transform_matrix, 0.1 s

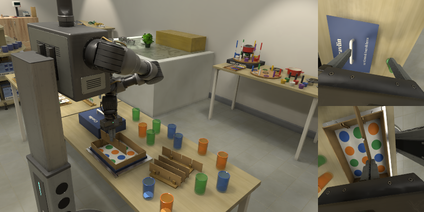R 200 -86 923, -1 -7 -100, -99 11 0, 2. L 460 282 995, 0 0 -100, 98 -18 0, 110. Base. Camera -519 -1025 1654, 69 59 -41, 67 -74 4
right matrix: -0.110 -0.994 -0.012 0.200 -0.991 0.111 -0.069 -0.086 0.070 0.004 -0.998 0.923; gripper: 0.002
left matrix: 0.176 0.984 0.001 0.460 0.984 -0.176 -0.002 0.282 -0.002 0.001 -1.000 0.995; gripper: 0.110
base: 0.000 0.000 0.000

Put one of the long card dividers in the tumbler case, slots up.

right matrix: -0.110 -0.994 -0.012 0.201 -0.992 0.111 -0.068 -0.085 0.069 0.005 -0.998 0.917; gripper: 0.000
left matrix: 0.176 0.984 0.001 0.460 0.984 -0.176 -0.002 0.282 -0.001 0.001 -1.000 0.995
